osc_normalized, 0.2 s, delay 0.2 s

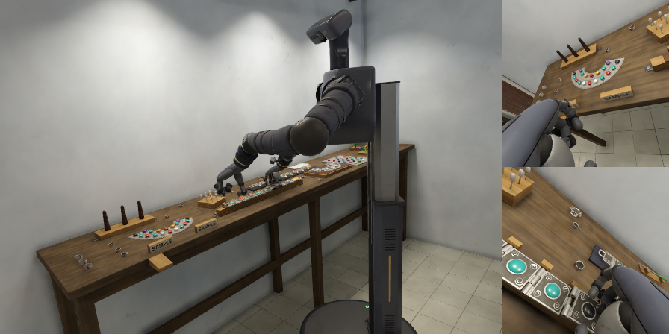R 360 -299 35, 1 1 -100, 78 -62 0, 23, tips 16 21 107, 17 73 108, 7 45 63, -10 43 56, -22 42 51. L 469 229 166, 0 0 -100, -98 20 0, 28, tips 16 -17 107, 17 -77 108, 6 -44 74, -10 -40 66, -21 -39 60. Base. Camera 228 1330 521, 14 -97 -22, -99 -13 -9

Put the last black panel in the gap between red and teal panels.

[0.002, 0.002, -0.024, 0.000, 0.000, 0.000, 0.83, 0.000, 0.000, 0.000, 0.000, 0.000, 0.000, 0.000, 0.000, 0.000, 0.000, 0.000, 0.000, 0.000, 0.000, 0.000, 0.000, 0.000, 0.000, 0.000, 0.000, 0.000, 0.41, 0.000, 0.000, 0.000, 0.000, 0.000, 0.000, 0.000, 0.000, 0.000, 0.000, 0.000, 0.000, 0.000, 0.000, 0.000, 0.000, 0.000, 0.000]
